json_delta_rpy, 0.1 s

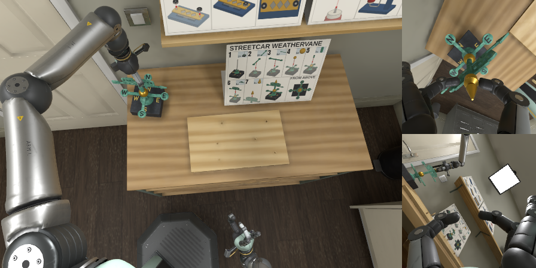R 388 -56 949, 36 69 62, -7 -65 76, 32, tips 0 -26 129, 23 102 129, 0 24 131, -23 103 129. L 534 592 1100, 1 -2 -100, -25 -97 2, 31, tips 0 26 129, 23 -103 129, 0 -24 131, -23 -103 129. Base. Camera 335 71 1960, 21 19 -96, 66 -75 -1

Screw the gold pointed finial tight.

{"right": {"grip": 0.26}}
